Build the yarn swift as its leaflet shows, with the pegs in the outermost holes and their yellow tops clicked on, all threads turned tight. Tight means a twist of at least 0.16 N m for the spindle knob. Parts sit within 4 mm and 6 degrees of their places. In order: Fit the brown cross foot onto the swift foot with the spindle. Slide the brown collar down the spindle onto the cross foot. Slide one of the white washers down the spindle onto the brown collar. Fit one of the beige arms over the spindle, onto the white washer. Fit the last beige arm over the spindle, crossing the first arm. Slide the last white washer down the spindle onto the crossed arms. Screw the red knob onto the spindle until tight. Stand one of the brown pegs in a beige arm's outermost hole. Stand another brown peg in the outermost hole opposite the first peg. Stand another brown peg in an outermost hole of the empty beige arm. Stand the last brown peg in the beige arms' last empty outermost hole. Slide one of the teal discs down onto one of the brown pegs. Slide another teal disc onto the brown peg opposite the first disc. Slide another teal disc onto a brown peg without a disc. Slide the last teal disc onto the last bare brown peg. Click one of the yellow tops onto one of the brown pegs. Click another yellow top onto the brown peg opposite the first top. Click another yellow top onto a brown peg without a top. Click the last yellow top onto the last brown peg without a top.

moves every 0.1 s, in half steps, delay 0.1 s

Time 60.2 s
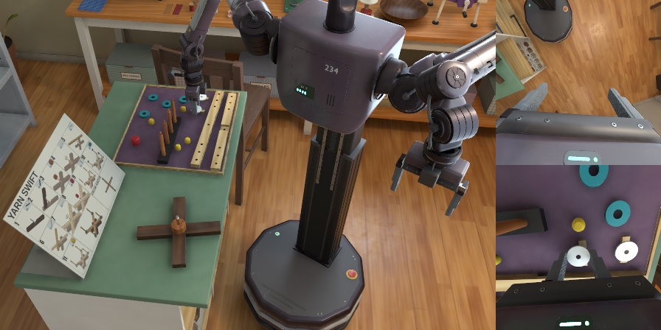C547 R447811615499600500514500599041e479672619 L590705415500600500583500444110e644630469

R500480400500510500500e496502499
R499488395500510500500
R500488397499510499500
R502488398499510499500
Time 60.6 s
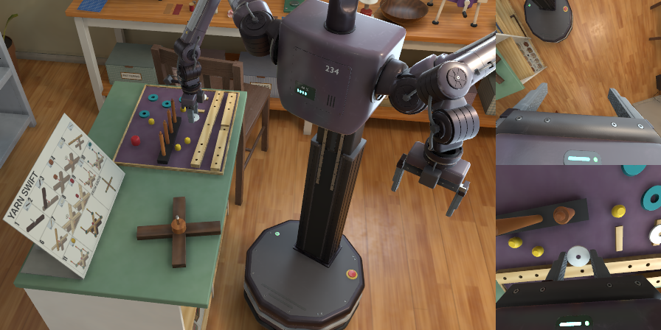C547 R447807593499600500521500598041e476673618 L590705415500600500583500444110e644631469

R502488398500510500500e466528489
R502488398500510500500e459532485
R500488397500512500500e450534477
R502488398500512500500
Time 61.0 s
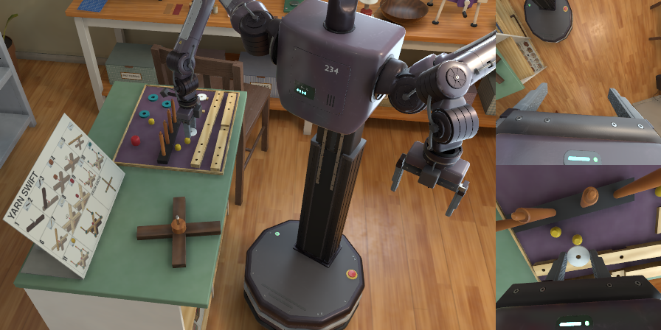C547 R446804570500600500529500596041e466680615 L590705415500600500583500444110e644630469

R502486398500510500500
R500486400500510500500
R502488398500510500500
R502488398500510500500
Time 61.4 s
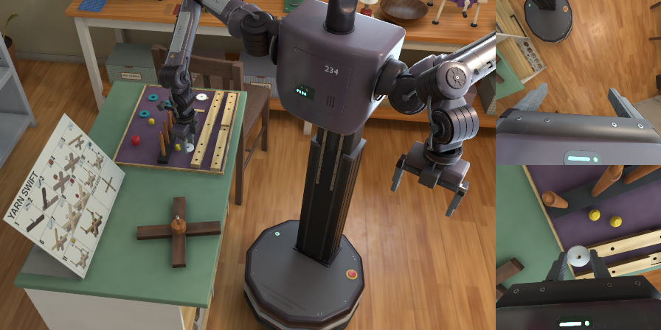C547 R446801547500600500537500593041e451686603 L590705415500600500583500444110e644631469

R502488398500512500500
R502486398500512500500
R502486398500510500500
R502488398500510500500e452510400
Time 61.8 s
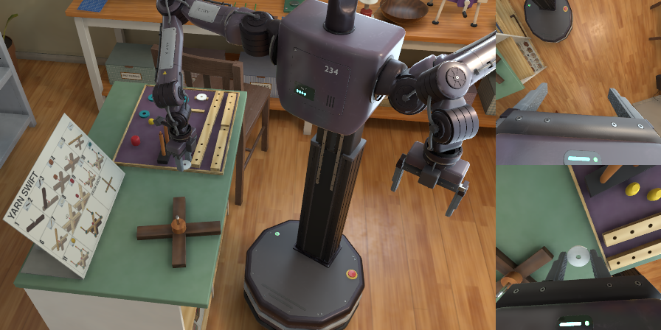C547 R445799524500600500545500589041e438691584 L590705415500600500583500444110e644631470

R502488398499512501500e461502397
R500486400499512501500
R502486401500510500500
R502488404500510500500
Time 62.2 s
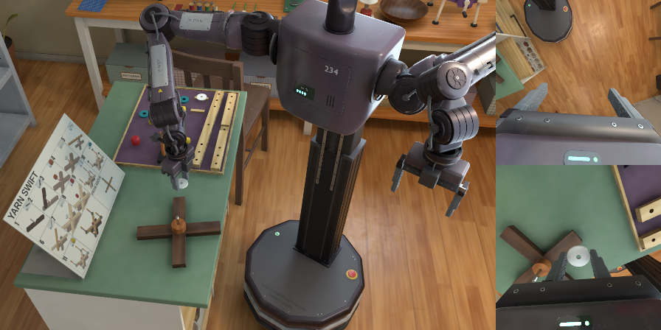C547 R445796501499600500552500585041e431692562 L590705415500600500583500444110e644631470

R502490407500510500500
R502494421500508500500
R502500438499506501500
R501506456497504500500
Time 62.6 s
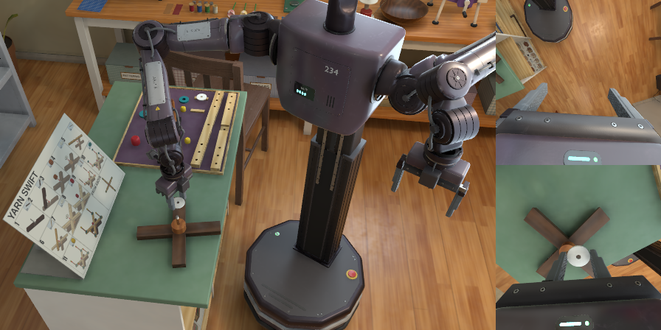C547 R445795483500600501558499582041e430693547 L590706415500600500583500444110e644631470

R501512473
R500510489500502500500
hold
hold
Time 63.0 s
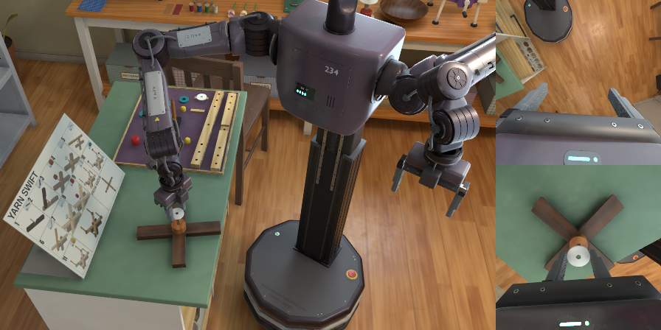C547 R444797476500600500560500580041e431695540 L590705415500600500583500444110e644631470

hold
hold
hold
R500498503
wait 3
R500502503
R500506503
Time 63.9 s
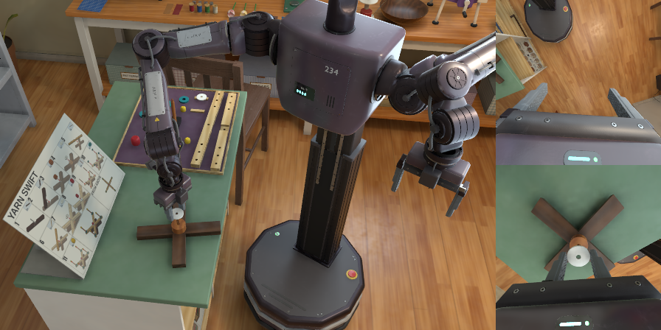C547 R444797476500600500560500580041e431695541 L590705415500600500583500444110e644631470

R501514501
R501518501
R501512501
hold
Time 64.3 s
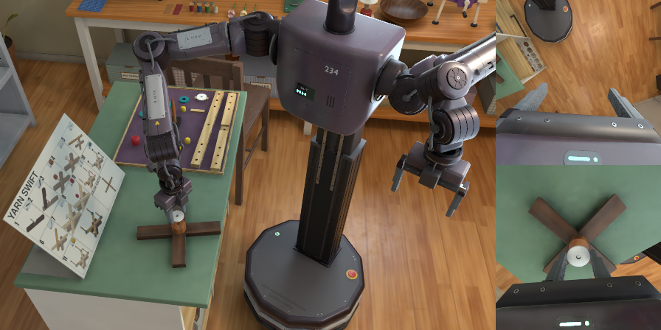C547 R444800476500600500560500580041e431696540 L590705415500600500583500444110e644631470

hold
hold
R500526503e503506489
R500550503e505514480
R501540501e505518486
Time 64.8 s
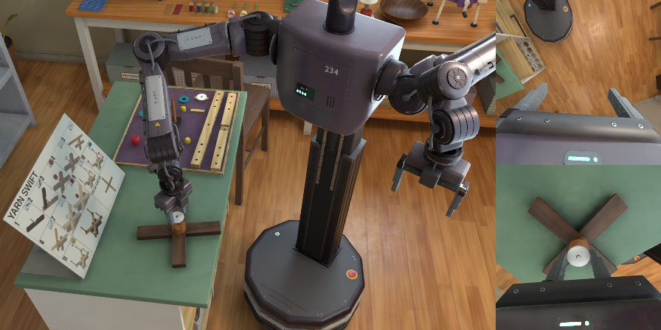C547 R444805476500600501560500580041e432698538 L590705415500600500583500444110e644631470

R500518500499500501513e503512494
R501506501
hold
hold
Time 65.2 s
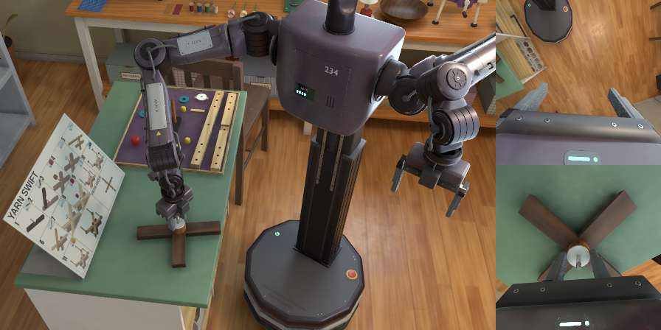C547 R444809476499600500560500580049e432700537 L590706415500600500583500444110e644631470

hold
hold
R501494501
R500484503
R499450510500502500500
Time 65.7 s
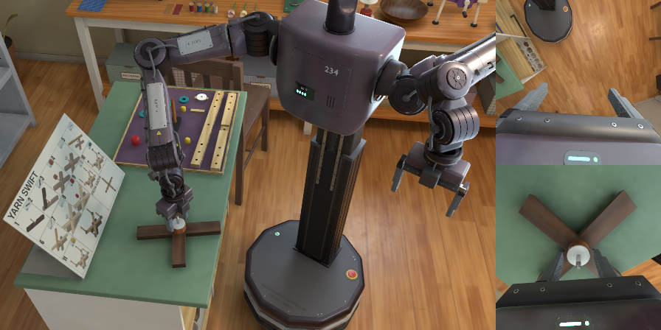C547 R444808476499600500560500580054e432699538 L590705415500600500583500444110e644631470

R499422524500506500496
R495438557500514500500
R493472588500522500500
R494496603501526499500
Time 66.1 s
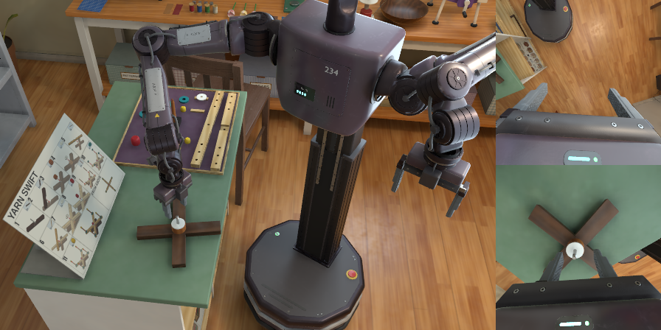C547 R444796482499600500564501577054e430694547 L590706415500600500583500444110e644631470

R497506606501528499500
R501510605500528500496
R504510602500528500500
R511510603500528500497
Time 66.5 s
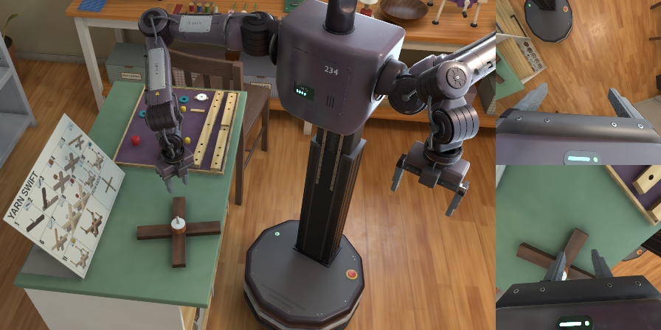C547 R443797505499600500579501562046e432693569 L590705415500600500583500444110e644631470

R515510602500526500500
R521510602500526500500
R524510602500528500500
R529510599500528500500e558478581
